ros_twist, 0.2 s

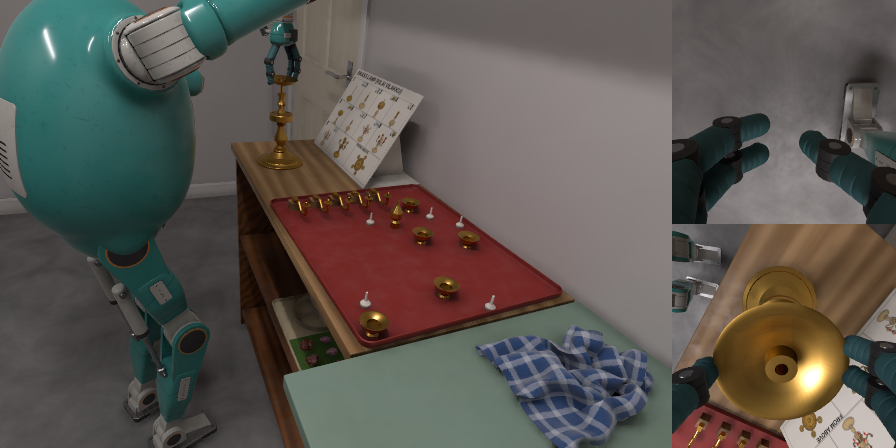R 478 22 1082, 2 2 -100, 97 25 2, 83, tips 0 -53 145, 12 47 147, -12 48 147. L 129 329 427, 1 0 -100, 0 -100 0, 20, tips 0 19 146, 12 -18 147, -12 -18 147. Base. Camera -337 -1010 1314, 64 60 -48, 71 -70 8

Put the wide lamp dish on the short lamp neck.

right_twist: {linear: {x: 0.003, y: 0.001, z: -0.041}, angular: {x: 0.00, y: 0.00, z: 0.00}}
right_gripper: {position: 0.068}
right_thumb: {thumb_x: 0.000, thumb_y: 0.000, thumb_z: 0.000}
right_index: {index_x: 0.000, index_y: 0.000, index_z: 0.000}
right_middle: {middle_x: 0.000, middle_y: 0.000, middle_z: 0.000}
left_twist: {linear: {x: 0.000, y: 0.000, z: 0.000}, angular: {x: 0.00, y: 0.00, z: 0.00}}
left_gripper: {position: 0.020}
left_thumb: {thumb_x: 0.000, thumb_y: 0.000, thumb_z: 0.000}
left_index: {index_x: 0.000, index_y: 0.000, index_z: 0.000}
left_middle: {middle_x: 0.000, middle_y: 0.000, middle_z: 0.000}
cmd_vel: {linear: {x: 0.000, y: 0.000}, angular: {z: 0.00}}
